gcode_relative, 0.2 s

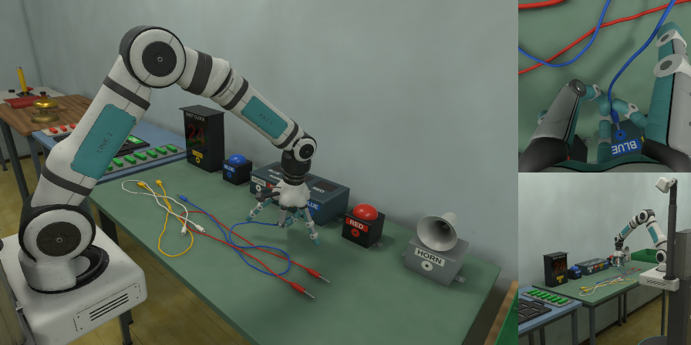R 586 -121 45, 0 11 -99, 94 34 4, 5, tips 0 -6 134, 102 -33 138, 12 15 132, -3 5 136, -103 -33 138. Base. Camera -67 -646 582, 65 64 -41, 70 -71 2

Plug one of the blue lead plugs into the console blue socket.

G91 G1 X7.0 Y-1.8 Z-11.9 A-0.1 B0.0 C-0.2 S0.0
